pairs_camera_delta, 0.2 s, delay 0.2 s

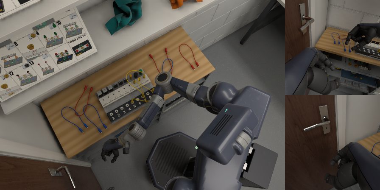R -172 332 1187, -16 85 50, -98 -20 3, 11, tips 16 28 124, 15 66 126, 7 43 74, -10 40 66, -22 39 59. L -131 474 1139, 34 -38 86, 88 46 -14, 12, tips 15 -28 124, 16 -65 125, 6 -43 74, -10 -40 66, -21 -40 59. Base. Camera 1444, 1 -32 -95

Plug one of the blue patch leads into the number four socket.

R: position x=-3 y=-5 z=+6 rotation rx=+0.8 ry=+0.0 rz=-0.8 grip=-1 thumb thumb_x=+0 thumb_y=+0 thumb_z=+0 index index_x=+0 index_y=+1 index_z=+0 middle middle_x=+0 middle_y=+0 middle_z=+0 ring ring_x=+0 ring_y=+0 ring_z=+0 little little_x=+0 little_y=+0 little_z=+0 | L: position x=+0 y=+0 z=+0 grip=-1 thumb thumb_x=+0 thumb_y=+0 thumb_z=+0 index index_x=+0 index_y=+0 index_z=+0 middle middle_x=+0 middle_y=+0 middle_z=+0 ring ring_x=+0 ring_y=+0 ring_z=+0 little little_x=+0 little_y=+0 little_z=-1 | base forward=+0 left=+0 turn_left=+0.0
